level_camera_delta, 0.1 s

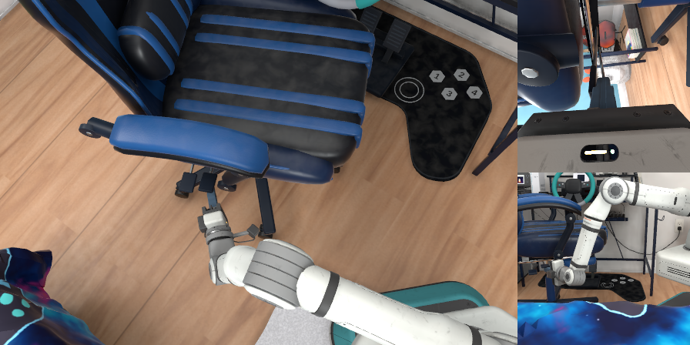R -226 1104 383, -22 11 97, 3 99 -11, 0. Camera 1554, -8 93 36, 100 9 0

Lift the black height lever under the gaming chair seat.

R499516499500500500501
